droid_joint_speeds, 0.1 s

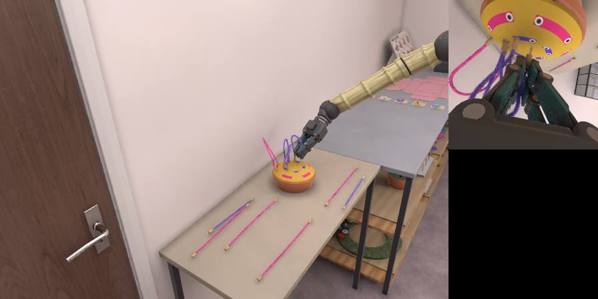R joints 97 52 49 82 -2 -44 -107, 831 -281 138, 17 83 -53, -98 21 1, 6. Torso joints 744. Base. Camera 282 865 847, 56 -68 -48, -79 -61 -8

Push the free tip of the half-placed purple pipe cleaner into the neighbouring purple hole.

[-0.03, -0.01, 0.01, -0.01, 0.01, 0.00, -0.02, 1.00, 0.000, 0.000, 0.000, 0.00]
